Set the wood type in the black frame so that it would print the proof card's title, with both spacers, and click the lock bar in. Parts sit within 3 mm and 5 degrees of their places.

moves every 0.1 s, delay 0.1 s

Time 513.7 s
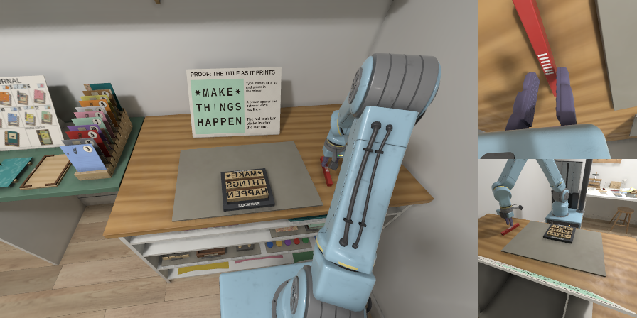C547 R586647380500600501400500509023e561540325

R499500500500500500500
hold
R500501500
R501506500
R502511500
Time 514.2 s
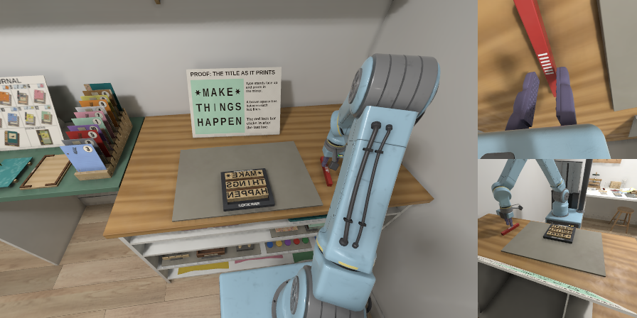C547 R586647380500600501400500509023e561540326

R501512500
R501510500
R501506500
R502502500
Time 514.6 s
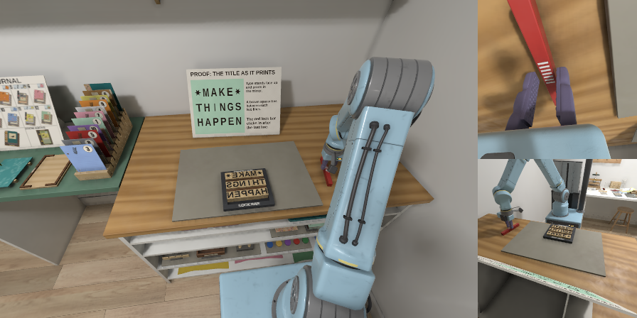C547 R586652380500600501400500509023e562542328

R501500500500499500500
hold
hold
R500500500500500500477
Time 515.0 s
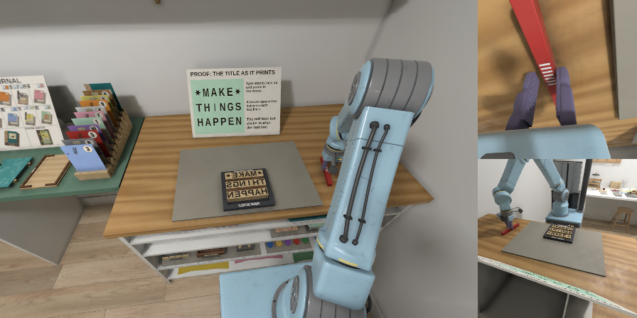C547 R587652380500600501400500508023e563542328

hold
hold
hold
hold
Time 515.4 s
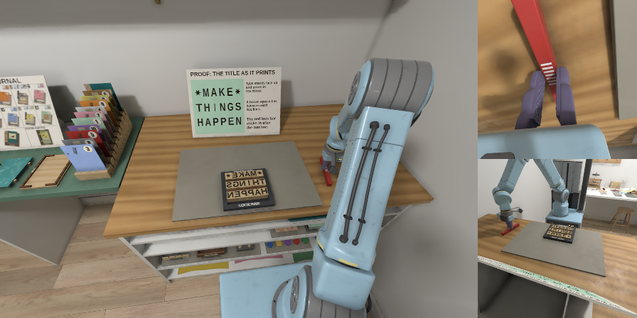C547 R587652380500600501400500508015e563542328

hold
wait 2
R500494499
R500486499
R499475499500501500500
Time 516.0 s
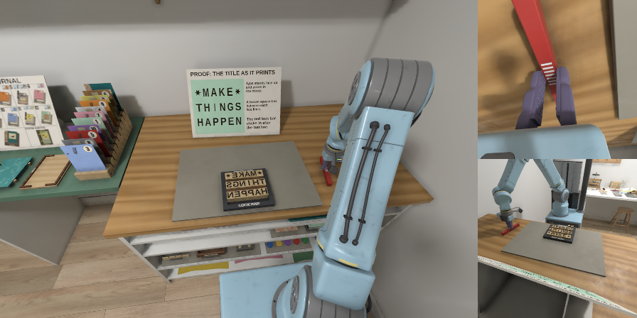C547 R587650380500600501400500508015e562541326

R494469498500504500500
R475473489500512500500
R456484479499521501500
R444492474499527501500
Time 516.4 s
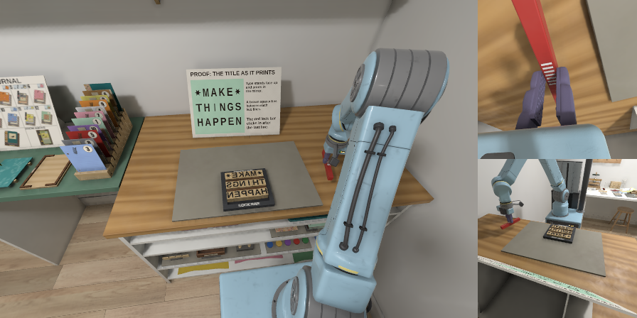C547 R579639377499600501402499522015e553533318

R442498473499529501500
R440500472499530501500
R440500472499531501500
R441500472499530501500
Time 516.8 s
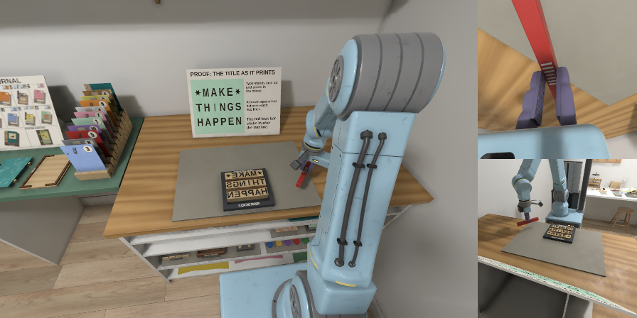C547 R554638365498600501421498562015e540528308

R440500472499530501500
R442500473499529502500
R443500473498529502500
R446500475498528501500
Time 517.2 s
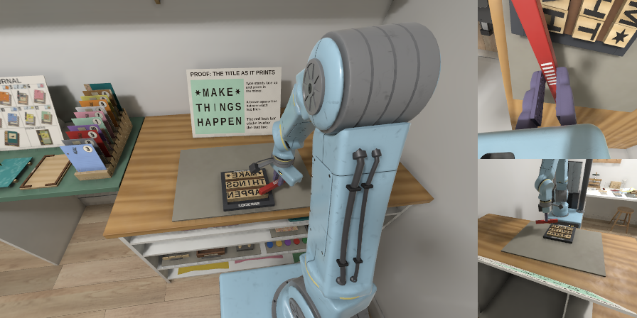C547 R527638352496600501457497590015e529525298

R450502477499525501500
R467506485499516501500
R484509493499508501500
R494507498
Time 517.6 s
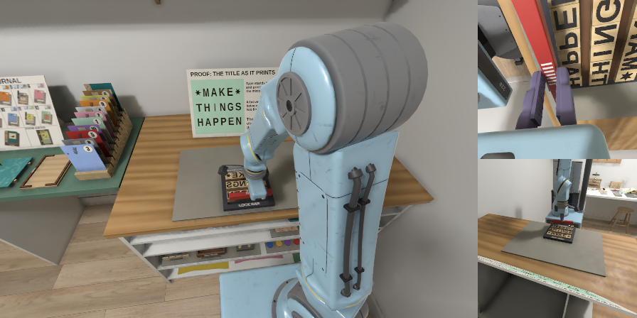C547 R509640344495600500487499599015e523525295

R498502499500501500500
hold
hold
R501504501
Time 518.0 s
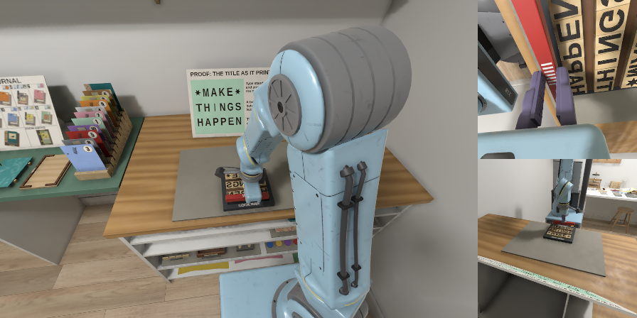C547 R508641344495600500488499599015e522525295

R501507501
R501508501
R500506501
R500504503
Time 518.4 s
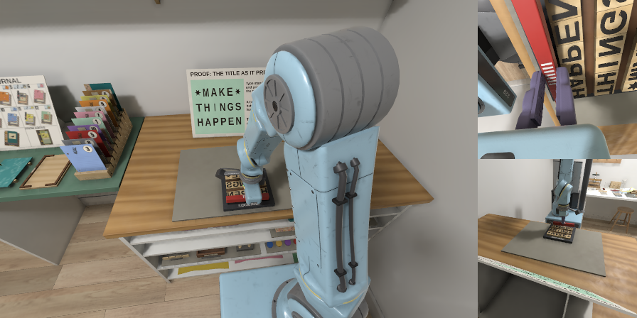C547 R509644344495600500488499599015e521526298

R499502505
R499502504
R500502502
R500503502
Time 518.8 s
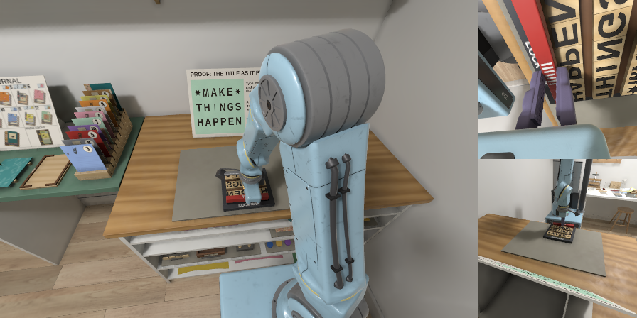C547 R509645345495600500489500599015e520527299

R500504502
R502503502
R504501502
R503500502501500499500
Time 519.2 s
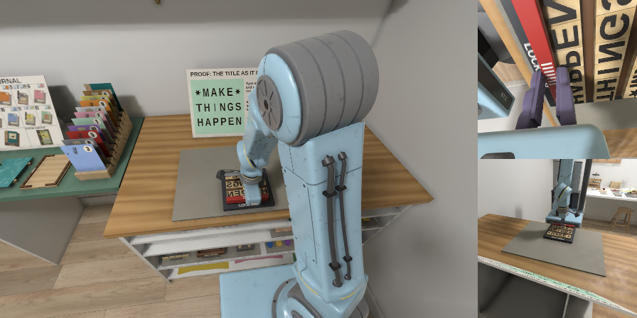C547 R509646345495600500488500599015e520527300

R501500502501500497500
R500501502501500497500
R500502502501500497500
hold
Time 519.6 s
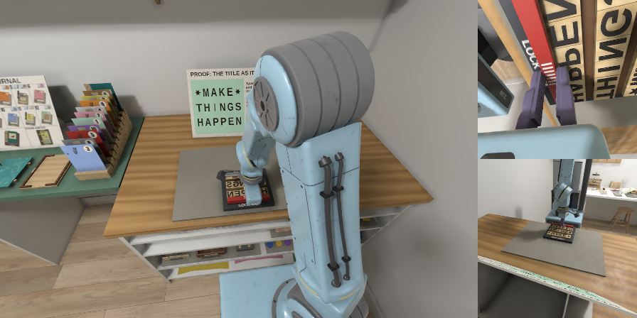C547 R510646345499600500488500599015e518528300

R499500502501500499500
R499500502
hold
R500500502
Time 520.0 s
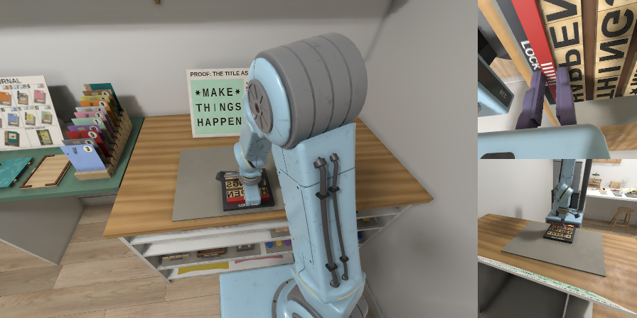C547 R509647345500600500489500599015e517528300

R500500502501500500510
R500500502501500500507
hold
hold
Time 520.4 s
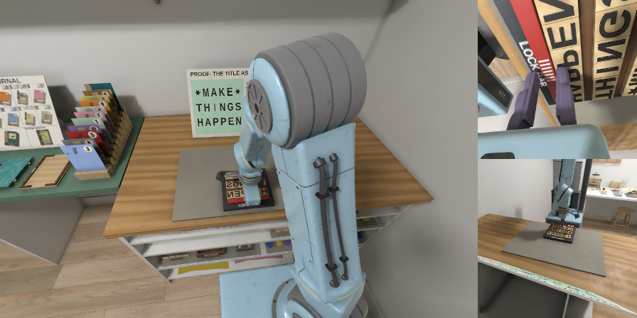C547 R510647346500600501489499599022e517528300

R499499499
R498496498500500501500
R499494496
R501496492
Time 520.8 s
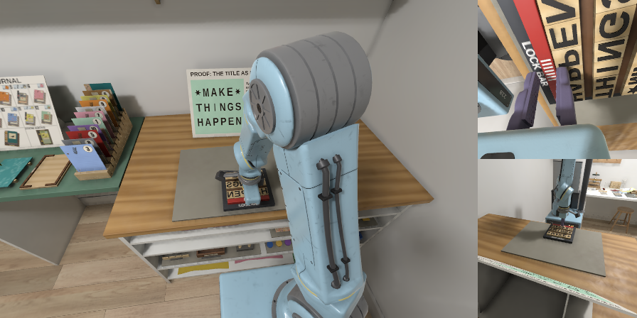C547 R509645345499600501489499599022e518527298

R501499490
hold
hold
R500500500
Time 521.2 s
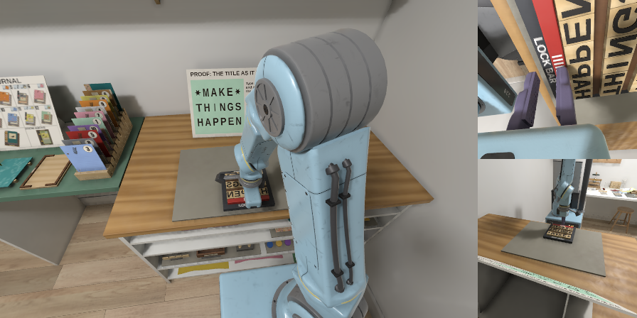C547 R509645342499600501489499599022e519526296

hold
R500501500
R500505500
R500509500
R499510500
R500509500
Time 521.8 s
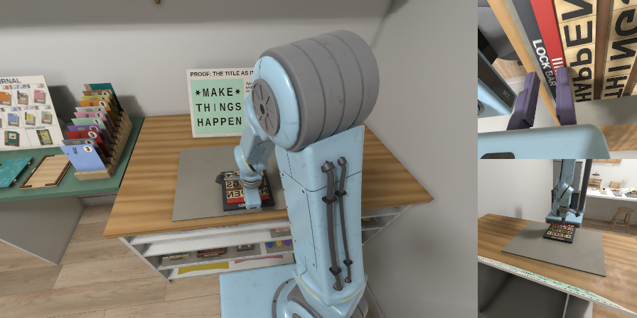C547 R509647342499600501489499599022e518527299

R500510500
R500511500
hold
hold
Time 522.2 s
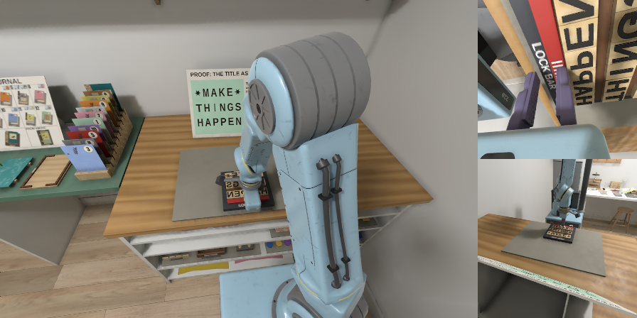C547 R509648343499600502489498599022e518528299

hold
R500502500
R501491500
R505471502
R510454503500500500540
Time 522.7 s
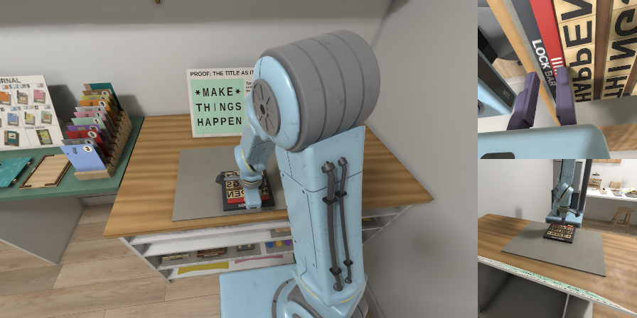C547 R510642342499600501489499599022e521525294

R515449506500500500540
R519451508500500500540
R517462507500500500540
R511476505500500499530
